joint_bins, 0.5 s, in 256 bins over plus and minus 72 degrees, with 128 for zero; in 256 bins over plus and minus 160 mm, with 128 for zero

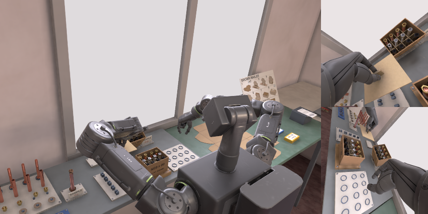R joints 124 68 -123 109 107 -48 -11, 504 -255 181, 1 0 -100, 70 71 1, 9, tips 13 24 105, 13 55 105, 5 37 62, -8 33 55, -18 32 50. L joints 115 22 -121 98 66 -60 92, 595 59 158, 8 -2 -100, -99 -9 -7, 0, tips 12 -31 105, 14 -45 106, 6 -37 56, -8 -35 50, -18 -34 45. Torso joints 656. Base. Camera -349 621 952, 68 -57 -46, -61 -79 8

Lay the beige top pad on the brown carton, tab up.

128 128 128 128 128 128 128 26 128 128 128 128 128 128 128 128 128 128 128 128 128 128 128 128 107 136 132 132 116 148 2 128 128 128 128 128 128 128 128 128 128 128 128 128 128 128 128 128 128 128
